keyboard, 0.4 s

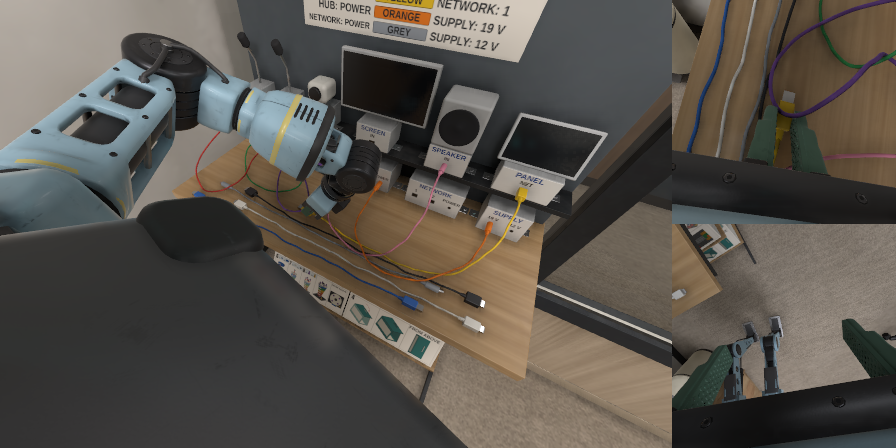R 416 203 -46, 0 100 0, 71 0 -70, 110. L -62 468 442, -49 82 30, 52 -1 86, 15. Base. Head 44 50. Camera 509, 0 77 64, 100 0 0

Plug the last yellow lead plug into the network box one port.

L> d26 r43 s8 e16 x15
